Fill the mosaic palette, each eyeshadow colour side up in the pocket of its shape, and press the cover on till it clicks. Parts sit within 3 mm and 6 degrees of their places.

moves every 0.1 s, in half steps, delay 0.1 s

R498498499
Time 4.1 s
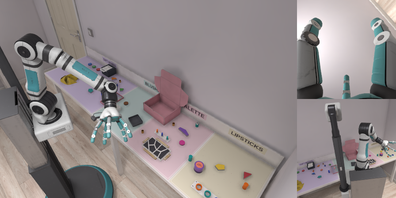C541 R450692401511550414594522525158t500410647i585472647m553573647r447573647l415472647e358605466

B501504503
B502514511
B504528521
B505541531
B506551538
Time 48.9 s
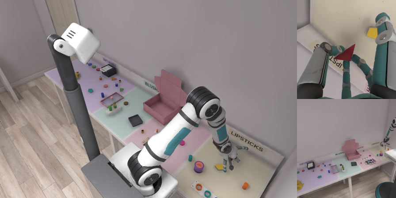C541 R613772432555578530446505584025t500478646i594469643m512516646r488516646l410471645e543629393

R392478553519480476500
R392482553510478492500
R389486553504476498500
R388490552503474500500i499501500
R389494551501474501500
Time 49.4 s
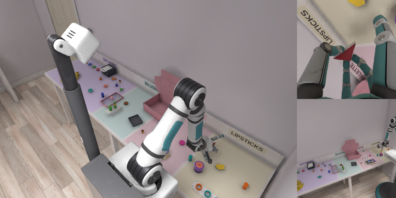C541 R582767448554569549430504572025t500478646i590471645m512516646r488516646l411471645e531625401

R390498549503474503500
R388502546503472503500
R386504545500472503500
R386506542500472503500
R386510542503470503500
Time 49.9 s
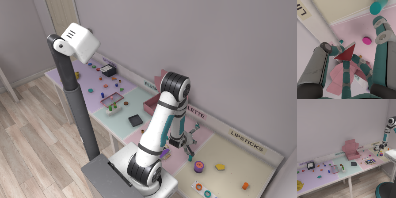C541 R550768462539569561415502552025t500478646i589471645m512516646r488516646l411471645e518624411

R384514538500470503500
R387516535492470506500
R387518532475470513500
R390522532458470516500
R394526528447472517500
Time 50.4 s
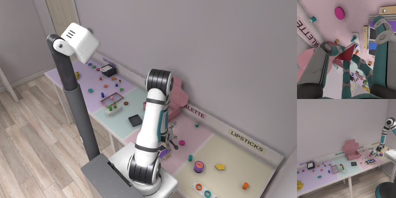C541 R521773471519579559404501529025t500478646i589471645m512516646r488516646l411471645e506624416

R401528523443474515500
R402536519438474511500
R402546516438474506500
R411558508451478504500
R432564500468484503500
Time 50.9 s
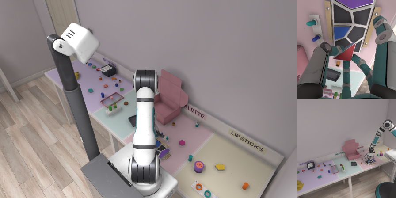C541 R492784476501599511400501504025t500478646i589471645m512516646r488516646l411471645e492628424

R462556498485490502500
R486540498
R498520496
R501506496500500500500
hold
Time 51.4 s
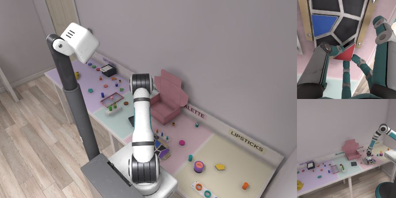C541 R485796475500600500400500498025t500478646i589471645m512516646r488516646l411471645e486640434

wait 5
R501498499
hold
hold
hold
R500504497
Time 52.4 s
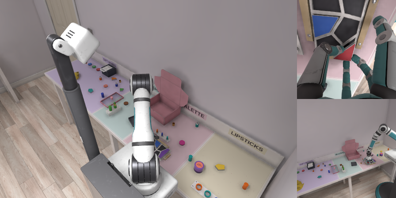C541 R485796475500600500400500498025t500478646i589471645m512516646r488516646l411471645e486640434

R500512497
R500514497
R499510499t500512494m493493495r506493496
R500504497
hold
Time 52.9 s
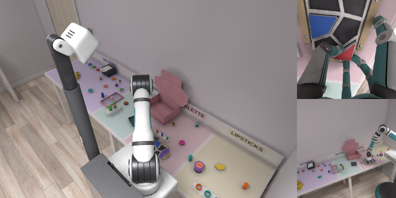C541 R485799476500600500400500498025t500479646i589471645m512517646r488516646l411471645e486642436

hold
R500498497
hold
R499498499500498506500
R500498500500498508500
R501498499502500507500
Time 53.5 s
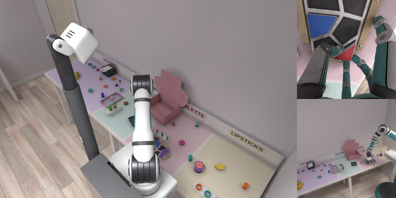C541 R485799476498600500400498497025t500479646i589471645m511517646r488516646l411471645e487643436

hold
hold
hold
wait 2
Rt500495500i505498497m502502500r498502500l495498497
Rt500496499i506498497l493498497
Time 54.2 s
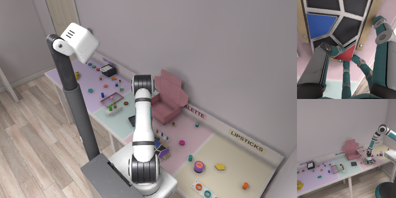C541 R485799476496600501400496497026t500479646i589471645m512517646r488517647l411471645e488642436

Rt500496499i506498497m502502500r498502500l493498497
Rt500496500i506498496m501503500r499503500l494498496
Rt500498501i506498496m501502500r499503500l496499497
Ri506498496m501501500r499502500l496499497
Rt500501501i506498496l494498496
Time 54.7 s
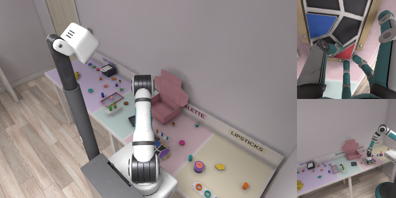C541 R485799476495600501400496497035t500473646i600468639m514520646r485521647l401468639e488642436

Rt500502501i506498496l494498496
Rt500502501i505498496l495498496
Rt500502501i505498496l496499497
Rt500500501l496499497
Rt500498501i504499496l496499497
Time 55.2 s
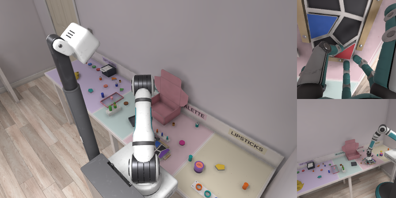C541 R485799476496600501400496497034t500476647i607465633m514520646r485521647l394466634e488642436

R500498497500500500500t500498499i504499497m501501500l495498496
R500480497500500494500t500494499i503499498m503504500r498503500l495498496
R504458498502502491500t500491499i501500500m505506500r496506500
R528436499513508495500t500491500i502499499m506507500r495507500
R554426495524516497500
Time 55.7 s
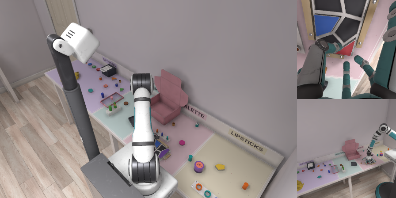C541 R487791476500600505400500500048t500467646i611464630m518525646r482526647l387463629e488635431

R575434489537522498500
R580450483547526499500
R585462478551530498500
R594470474554532495500
R602474468556538492500
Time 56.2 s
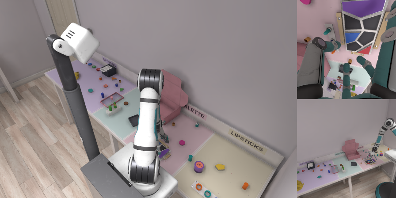C541 R510778473508589545403496525055t500464646i613463629m521528646r480528647l387463629e500624418

R604480462553540492500
R610484457544542494500
R614488455525544499500
R615492453513544504500
R617496452507544507500
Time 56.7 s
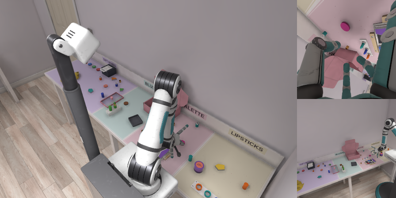C541 R538773463531570564418486555055t500464646i613463629m521528646r480528647l387463629e514627418

R615500451503542508500
R614502449501542511500
R608504450491540519500
R600506453479536529500
R594504456471534535500
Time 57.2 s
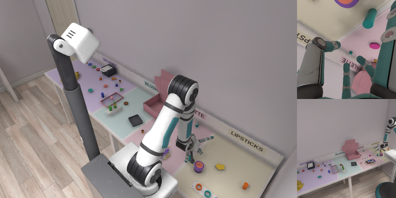C541 R572775448542579544451479584055t500464646i613463629m521528646r480528647l387463629e529626404

R589506456468532541500
R589510456467530543500
R591518453468528544500
R591526450470528545500
R580542454475524537500
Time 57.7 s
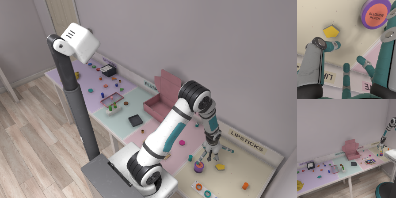C541 R594779437516598512481491598055t500464646i613463629m521528646r480528647l387463629e538629399

R560558460483516525500
R534558474491510513500
R512546490
R500526497
hold
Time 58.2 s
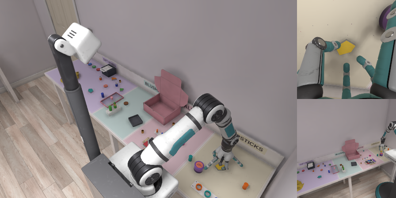C541 R605793429499600500493500600055t500464646i613463629m521528646r480528647l387463629e554646400

hold
hold
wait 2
R497500500
hold
R499498499
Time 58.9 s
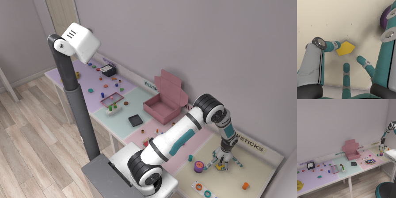C541 R605793430500600500492500600055t500464646i613463629m521528646r480528647l387463629e554647401

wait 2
R500510497500498500500
R501520499
R501526499500498500500
R500528497
R500526497
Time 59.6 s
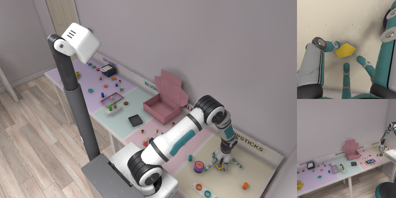C541 R605797430500600500491500600055t500464646i613463629m521528646r480528647l387463629e556650401

R499518499
R499508499
hold
R499498499
hold
Rt500501500m499499500r501499500
Rt500504500m497496500r503496500
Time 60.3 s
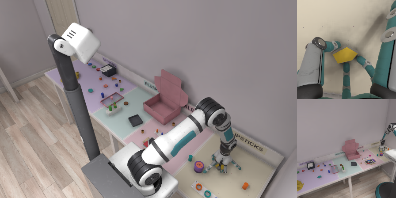C541 R605802430500600500491500600054t500464646i613463629m521528646r480528647l387463629e557653402

hold
Rt500504500m497496500r503496500
Rt500504500m497496500r503496500
Rt500504500m497496500r503496500
Rt500504500m497496500r503496500
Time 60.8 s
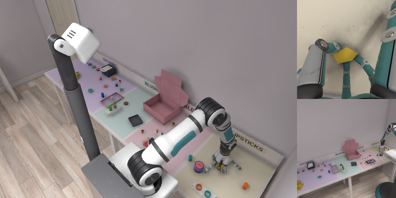C541 R605802430500600500491500600042t500470646i613463629m517523647r483523647l387463629e557653402

Rt500499500m499500500r503496500
Rt500502499m498498499r501498499
Rt500507497i498501502m496495497r503496497l503501503
Rt500511495i494502505m495493496r504494496l506502505
Rt500508496i494502505m497494497r503495497l506502505
R499496499t500508497i494502505l506502505
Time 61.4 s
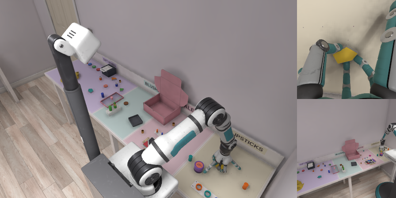C541 R605802430500600500491500600038t500472646i611464631m515522646r485521646l390464632e557653402

R499480499t500509497i494502505m496493497r504494497l506502505
R496460496501500499500t500510496i494502505m496492496r504493496l506502505
R483438492503498497500i494502504l506502504
R466424490505494491500t500511496i494502504l505502503
R438422500512486481500i495502503r504493497l504501502
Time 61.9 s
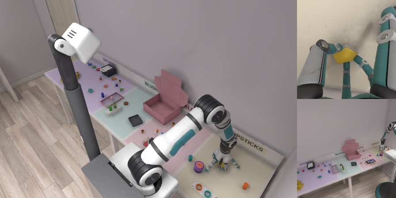C541 R604794429501600501490499600037t500472646i601467639m515521646r486520646l399467639e554646400

R414430514517474469500i494502503l505502503
R405446527520464464500t500511495i495502503l506502503
R401462537520456464500i495502503
R403474541518452462500i495502502l504501502
R402480546517450464500i497501501l504501502
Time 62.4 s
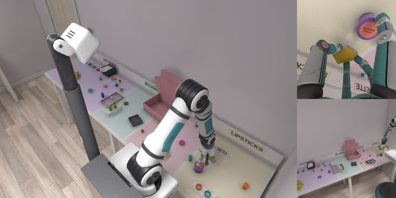C541 R582777435526594520462491592037t500472646i593470643m516521646r485521646l407470643e533624397

R399486549513448471500i498501501
R398490550505446477500
R398494550498444482500
R396498549492444488500
R396502546487444494500
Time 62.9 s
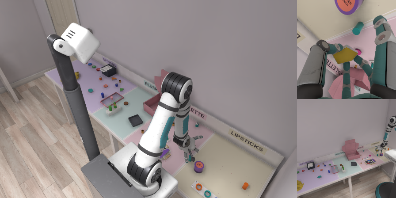C541 R554773449534584543421501561037t500472646i590471645m516521646r486521646l411471645e520621405

R399506543481444497500
R401510540472446501500
R404514537463448505500
R405518533461448508500
R404524529458450508500
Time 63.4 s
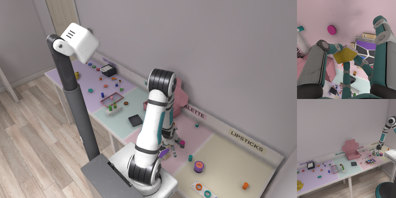C541 R526776461515592535401511511037t500472646i590471645m516521646r486521646l411471645e506620411

R402534524458454508500
R400546520459458506500i499500500m497491497r503492497
R418556512471468506500
R445560504485480505500
R473550497494492503500
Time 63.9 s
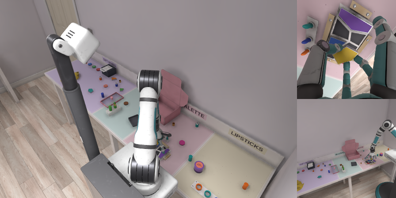C541 R500788467501600503405502468037t500472646i589471645m516521646r485521646l411471645e495630426

R493534496
R499516499
R500504497500500500500
hold
hold
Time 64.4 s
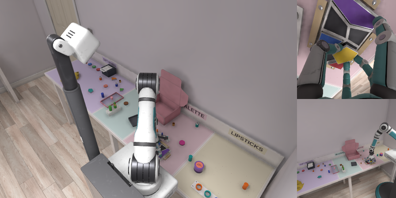C541 R496796467500600500407500464037t500472646i589471645m516521646r486521646l411471645e493637432

hold
hold
hold
R503498497
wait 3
R498500496
R498502496500502500500
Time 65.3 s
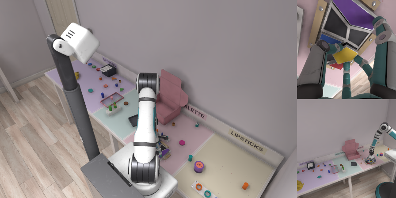C541 R496796466500600500407500464037t500472646i589471645m516521646r486521646l411471645e494637432

R500504497
R499506499
R500504497
hold
hold
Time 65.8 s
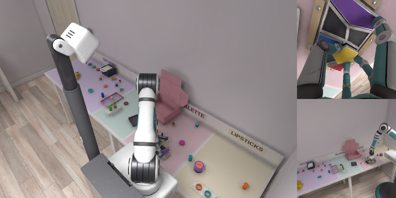C541 R496798466500600500406500465037t500472646i589471645m516521646r486521646l411471645e494639433

hold
Rt500495500i506498497m502502500r498502500l495499497
Rt500496499l493498497
Rt500496499i506498497l493498496
Rt500497500i506498496m501503500r498503500l494498497
Rt500499501i506498496m502503500l497499498
Ri506498496m502503500l497499498
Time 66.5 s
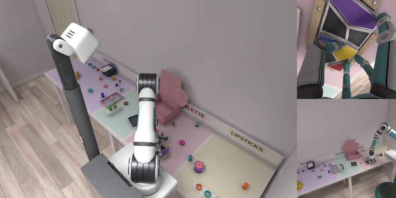C541 R496798466500600500406500465044t500467646i595469642m518523646r484523646l403469641e494639433

Ri506498496m501502500l498499498
Ri506498496l497499498
Ri505498496l497499497
Ri504498497l496499497
Ri504499497
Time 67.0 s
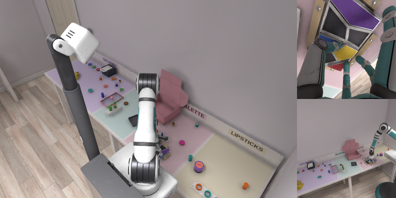C541 R496798466500600500406500465048t500467647i605466635m519526646r482525646l399467638e494639433

Ri504499497l495498496
Rl496498496
Ri502499498l496499497
R499500499i502499498l495499496
R497500503i502499498l495499496
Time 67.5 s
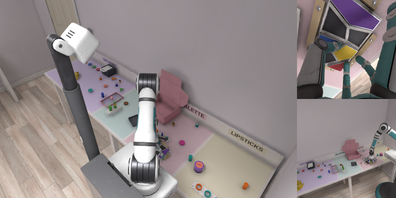C541 R496798466500600500406500465048t500467647i609464631m519526646r482525646l392465633e494639433

R493498507i502499498
R492498509
R493498507
R493498507
R492498506
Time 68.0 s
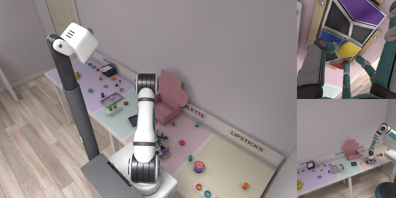C541 R494798469500600500406500465048t500467646i611464630m519526646r482525646l389464630e493639434

R496498502
R501498496
hold
hold
hold
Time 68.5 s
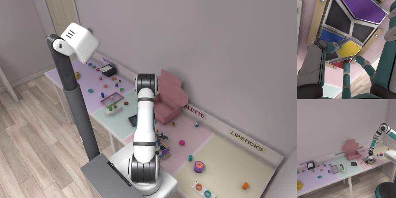C541 R494798469500600500406500465048t500467647i611464630m519526646r482525646l389464630e492639434

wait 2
R499498501
R496498504
hold
R500498497
hold
R501498496
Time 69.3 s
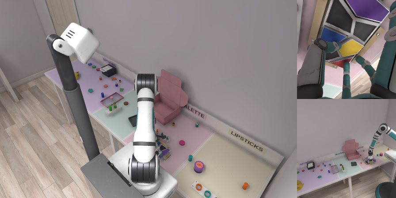C541 R493798470500600500406500465048t500467647i611464630m519526646r482525646l389464630e492640434

hold
hold
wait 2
R497496500
R496496504
R499498501
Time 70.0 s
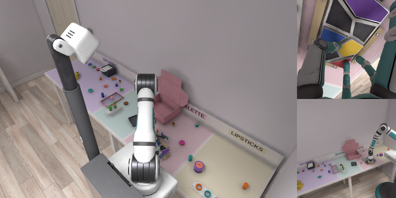C541 R493798470500600500406500465048t500467647i611464630m519526646r482525646l389464630e492640434

hold
hold
R501498496
hold
R500498497
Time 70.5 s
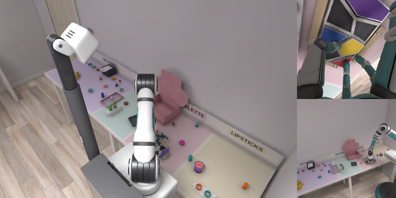C541 R493798470500600500406500465048t500467647i611464630m519526646r482525646l389464630e492640434

R500496497
R498492493
R499486486
R501488466
R502494448
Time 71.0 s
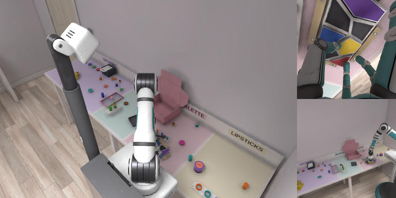C541 R493796468500600500406500465048t500467647i611464630m519526646r482525646l389464630e492638433

R503500440
R503504446
R501514466
R501520487
R497514500
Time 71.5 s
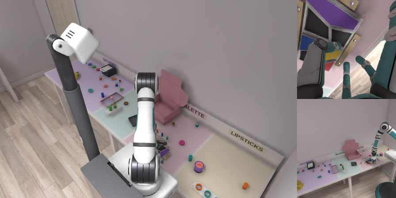C541 R494798456500600500406500465048t500467647i611464630m519526646r482525646l389464630e492636431

R496502504
R494498503
R496498502
R497498500
hold
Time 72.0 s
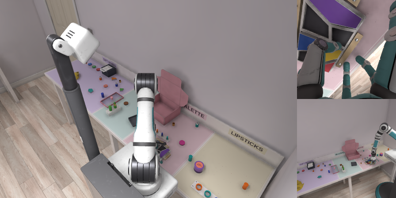C541 R493799458500600500406500465048t500467647i611464630m519526646r482525646l389464630e492638433

R501498496
R504496493t500501500
hold
hold
hold
